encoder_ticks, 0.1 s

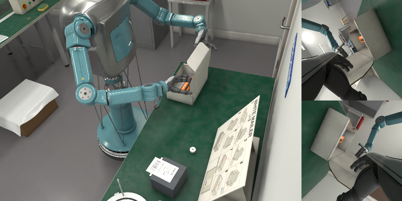R joints 35 45 -42 93 -62 31 30, 568 -152 962, 89 36 -27, -37 93 0, 78, tips 15 0 124, 21 93 126, 4 94 125. L joints 32 30 -21 83 -77 56 30, 584 153 962, 85 -45 -28, 47 88 0, 78, tips 15 -1 125, 21 -93 125, 4 -94 125. Torso joints 339. Base. Camera 907 -1127 1880, -36 62 -69, 91 41 -10
2447,2559,1575,3111,1340,2404,2393,78,15,0,124,21,93,126,4,94,125,2412,2389,1813,2991,1177,2688,2387,78,15,-1,125,21,-93,125,4,-94,125,339,0,0,2048

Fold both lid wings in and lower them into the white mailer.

2450,2555,1573,3107,1339,2405,2394,72,15,5,124,21,89,126,4,89,125,2416,2386,1811,2986,1176,2688,2388,73,15,-4,125,21,-88,125,4,-89,125,339,0,0,2048
